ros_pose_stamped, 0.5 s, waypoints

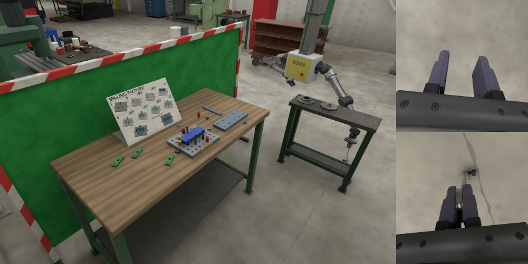R -12 -716 212, -19 -11 -98, 4 99 -12, 7. L 301 223 488, 0 -76 -65, -100 0 0, 36. Base. Camera -2423 -1284 1739, 50 65 -57, 79 -62 -1
right_pose: {position: {x: -0.0123, y: -0.7163, z: 0.2117}, orientation: {x: -0.023, y: -0.994, z: 0.057, w: 0.092}}
right_gripper: {position: 0.0074}
left_pose: {position: {x: 0.3007, y: 0.2229, z: 0.4885}, orientation: {x: 0.642, y: -0.642, z: 0.296, w: 0.299}}
left_gripper: {position: 0.0361}
base: {forward: 0.0000, left: 0.0000, turn_left: 0.000}

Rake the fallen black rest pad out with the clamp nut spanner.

right_pose: {position: {x: -0.0123, y: -0.6927, z: 0.2118}, orientation: {x: -0.023, y: -0.994, z: 0.052, w: 0.091}}
right_gripper: {position: 0.0000}
left_pose: {position: {x: 0.3006, y: 0.2228, z: 0.4885}, orientation: {x: 0.642, y: -0.642, z: 0.296, w: 0.299}}
base: {forward: 0.0000, left: 0.0001, turn_left: 0.000}
